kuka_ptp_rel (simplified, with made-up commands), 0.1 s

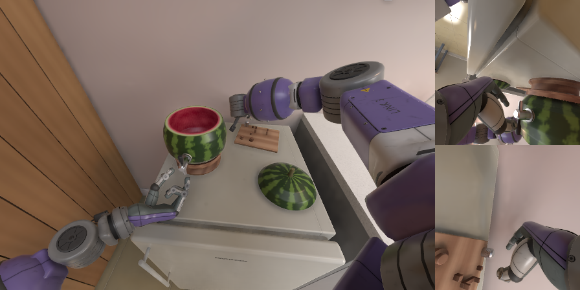R joints 121 54 -121 75 30 -58 39, 632 -522 72, -2 -79 -61, 100 -2 0, 28, tips 15 17 124, 15 76 125, 6 43 74, -10 41 66. L joints 74 40 -76 111 133 -18 143, 440 -102 109, 48 -80 35, 51 58 63, 19, tips 16 -23 125, 15 -71 126, 6 -43 74, -10 -40 66. Torso joints 413. Base. Head -33 41. Camera 163 -46 452, 63 -41 -66, -55 -84 0

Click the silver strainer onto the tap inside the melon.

R: PTP_REL {A1 -0.94, A2 -0.47, A3 0.06, A4 -0.95, A5 -0.36, A6 0.59, A7 0.59}
R: GRIP(22.6)
R: SET_thumb({thumb_x 0.4, thumb_y 5.2, thumb_z -0.3})
R: SET_index({index_x 0.0, index_y -5.1, index_z 0.0})
L: GRIP(19.2)
